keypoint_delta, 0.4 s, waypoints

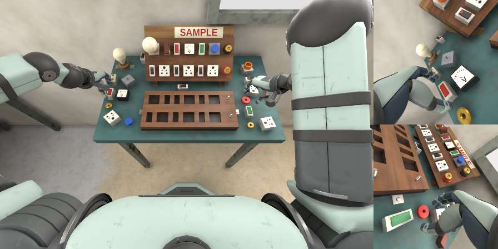R 264 523 393, 0 100 1, -51 -1 86, 48, tips 13 9 105, 20 69 105, 5 68 105, -9 34 55. L -324 521 425, 0 100 0, 1 0 -100, 60, tips 13 -3 105, 20 -75 105, 5 -76 105, -9 -34 56. Base. Head 0 63. Camera 571, 0 89 45, 100 0 0

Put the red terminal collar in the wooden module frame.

R497503503502500495495499507t500497500i500503500m500505500r500500500 L500500500500499495500499504t500500500i500500500m500500501r500500499 B500501500 E499500
